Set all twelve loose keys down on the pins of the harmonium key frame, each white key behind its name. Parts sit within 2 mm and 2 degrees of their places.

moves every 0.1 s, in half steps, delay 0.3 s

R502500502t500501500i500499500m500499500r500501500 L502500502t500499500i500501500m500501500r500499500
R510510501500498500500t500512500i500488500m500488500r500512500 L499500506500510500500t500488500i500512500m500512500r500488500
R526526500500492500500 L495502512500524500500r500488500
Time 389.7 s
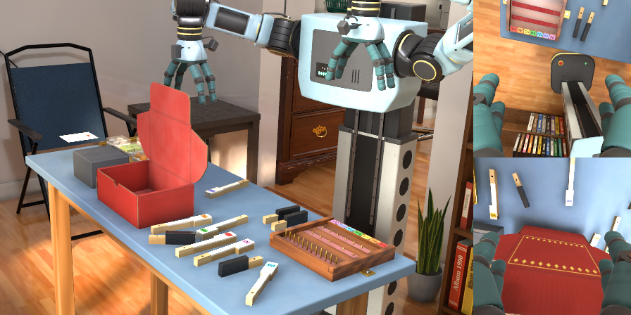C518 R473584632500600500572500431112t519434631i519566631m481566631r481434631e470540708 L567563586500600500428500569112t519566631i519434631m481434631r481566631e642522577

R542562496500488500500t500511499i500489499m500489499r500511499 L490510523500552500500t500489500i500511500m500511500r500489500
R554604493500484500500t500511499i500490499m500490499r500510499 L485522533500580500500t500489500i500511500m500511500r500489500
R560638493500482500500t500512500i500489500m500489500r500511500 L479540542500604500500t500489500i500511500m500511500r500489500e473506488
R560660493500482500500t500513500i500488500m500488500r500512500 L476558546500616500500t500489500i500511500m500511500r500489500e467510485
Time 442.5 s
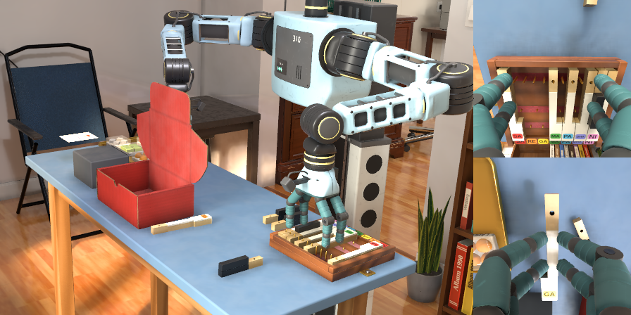C518 R462633674500600500561500420008t519489631i519512631m481512631r481489631e459557748 L540632540501600501442500581092t519555632i519447632m481446631r481553631e610563568

L394490475498504500500
L391492487
Re498500498 L390494499498504502500e388474485
L393496513498504502500
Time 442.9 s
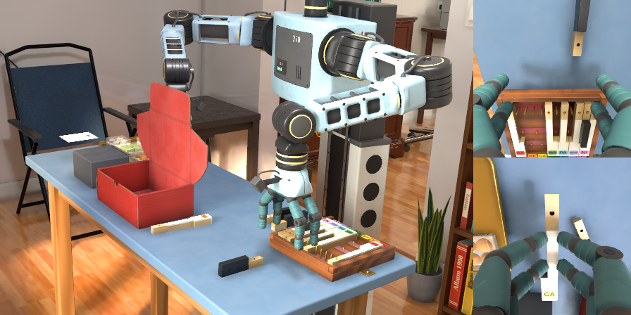C518 R462633674500600500561500420008t519489631i519512631m481512631r481489631e459557748 L525630533500600501443500582095t519556631i519445631m481444631r481556631e595559561

L396496525498504502500
L401498540498504500500
L404500556498504500500
L414504569500504500500
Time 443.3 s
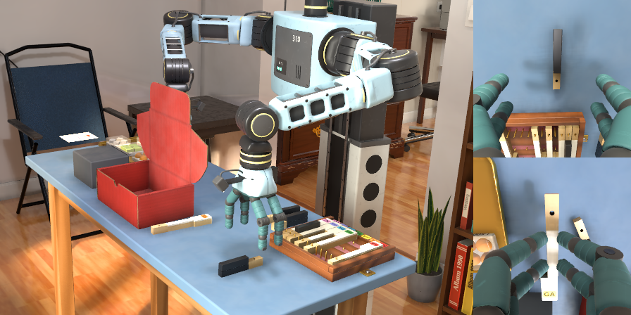C518 R462632674500600500561500420008t519489631i519512631m481512631r481489631e459557748 L508629531501600501445500583095t519556631i519444631m481444631r481556631e578555558

L420504579500504502500
L431506586500504502500e439494513
L437508592500504502500e445492515
L448510597
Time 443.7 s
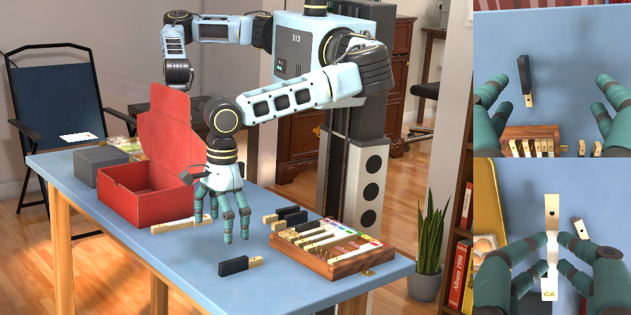C518 R462633674500600500561500420008t519489631i519512631m481512631r481489631e459557748 L493629538501600500447500585095t519556631i519444631m481444631r481556631e564554559

L454512600500504502500
L464516597
L472518591
L480522574500502500500
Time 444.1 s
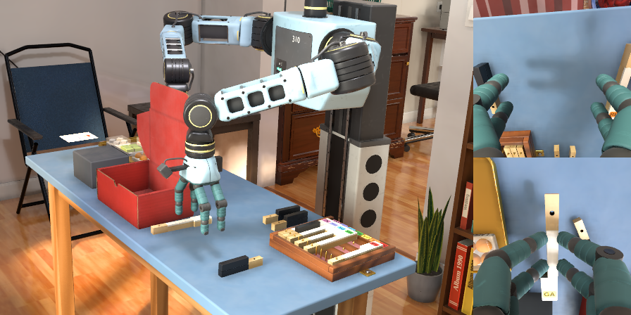C518 R462633674500600500560500420008t519489631i519512631m481512631r481489631e459558748 L483631552500600500448500586095t519556631i519444631m481444631r481556631e555553561

L487526557
L493526537
L498522520
hold
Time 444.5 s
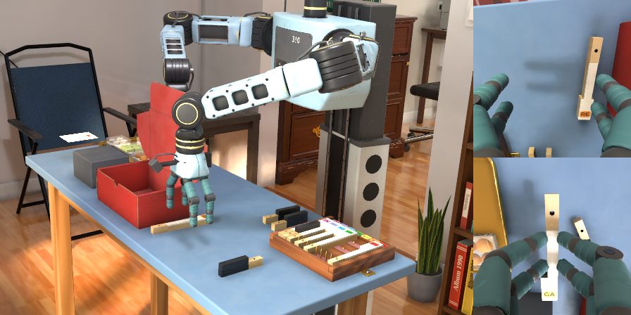C518 R462633674500600500561500420008t519489631i519512631m481512631r481489631e459558748 L477634566500600500450500586095t519556631i519444631m481444631r481556631e550553563

hold
hold
L502500502
hold
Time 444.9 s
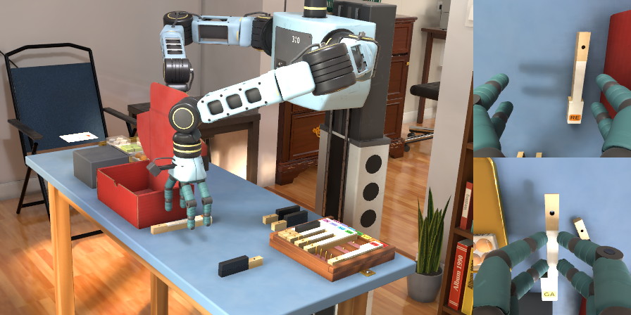C518 R462633674500600500561500420008t519489631i519512631m481512631r481489631e459558748 L476637570500600500450500586095t519556631i519444631m481444631r481556631e547555563

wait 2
L504512500
L504524500
L504536500
L502540500t500496500i500505500m500505500r500495500
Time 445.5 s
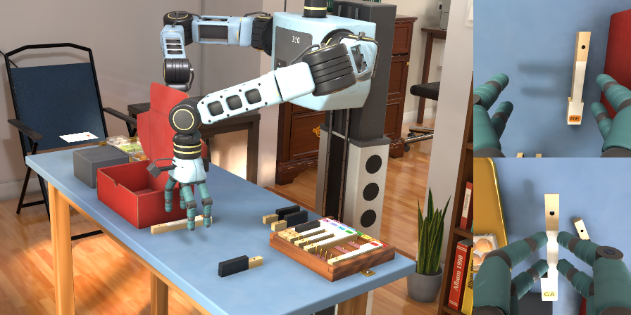C518 R462633674500600500561500420008t519489631i519512631m481512631r481489631e459558748 L476638570500600500450500587095t519556631i519444631m481444631r481556631e547555563

L502532502
L502522502t500496500i500505500m500505500r500495500
Lt500496500i500505500m500505500r500495500
Lt500496500i500505500m500505500r500494500
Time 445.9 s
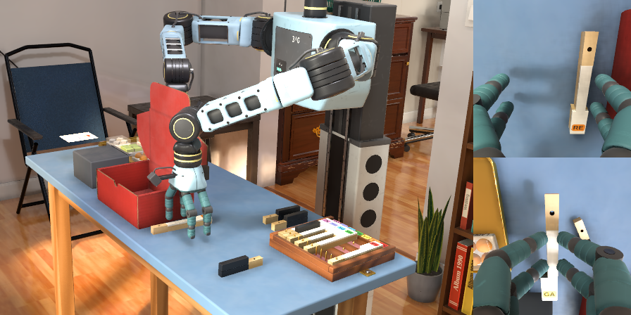C518 R462633674500600500561500420008t519489631i519512631m481512631r481489631e459558748 L476643570501600500450500587091t519554631i519446631m481446631r481554631e547557564

Lt500496500i500505500m500505500r500494500
Lt500496500i500505500m500505500r500494500
Lt500496500i500505500m500505500r500494500
Lt500496500i500505500m500505500r500494500
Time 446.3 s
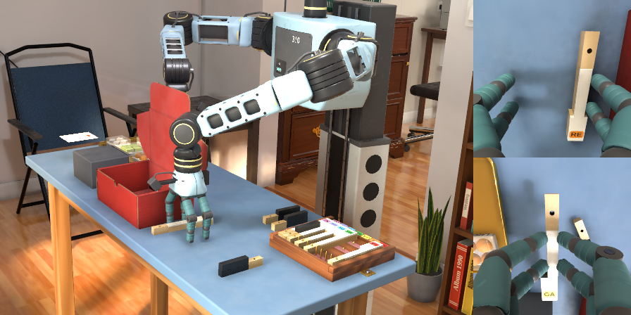C518 R462633674500600500561500420008t519489631i519512631m481512631r481489631e459558748 L476645570500600500450500587081t519549631i519452631m481452631r481548631e546558564

Lt500496500i500505500m500505500r500495500
Lt500496500i500505500m500505500r500495500
Lt500496500i500505500m500505500r500495500
Lt500495500i500505500m500505500r500495500
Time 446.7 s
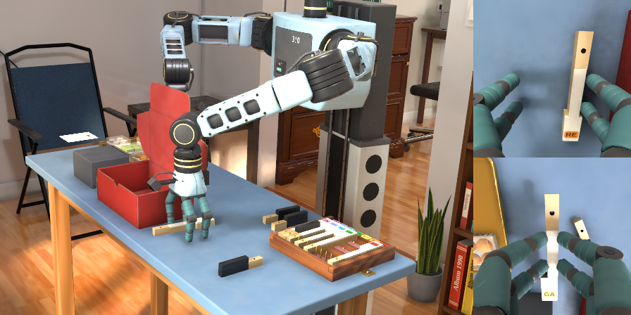C518 R462633674500600500561500420008t519489631i519512631m481512631r481489631e459558748 L476645570500600500450500587071t519544631i519458631m481457631r481542631e546558564

Lt500495500i500505500m500505500r500495500
Lt500495500i500505500m500505500r500495500
Lt500495500i500505500m500505500r500495500
Lt500495500i500505500m500505500r500495500
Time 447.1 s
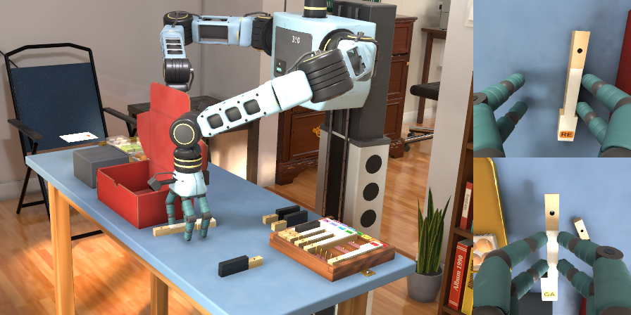C518 R462633674500600500561500420008t519489631i519512631m481512631r481489631e459558748 L476645570500600500450500587060t519539631i519463631m481463631r481536631e546558564

Lt500495500i500505500m500505500r500495500
Lt500495500i500505500m500505500r500495500
Lt500495500i500505500m500505500r500495500
Lt500495500i500505500m500505500r500495500
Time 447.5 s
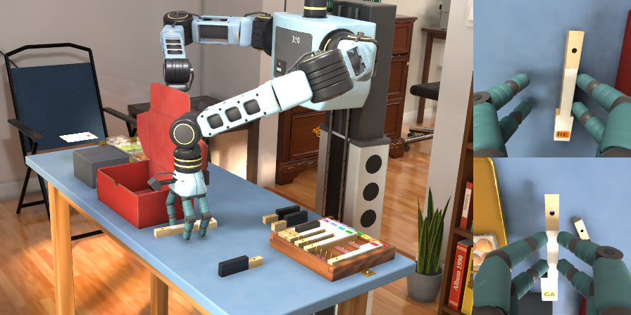C518 R462633674500600500561500420008t519489631i519512631m481512631r481489631e459558748 L476645570500600500450500587048t519533631i519468631m481468631r481531631e546558564

Lt500494500i500505500m500505500r500495500
Lt500494500i500505500m500505500r500495500
Lt500494500i500505500m500505500r500495500
Lt500494500i500505500m500505500r500495500
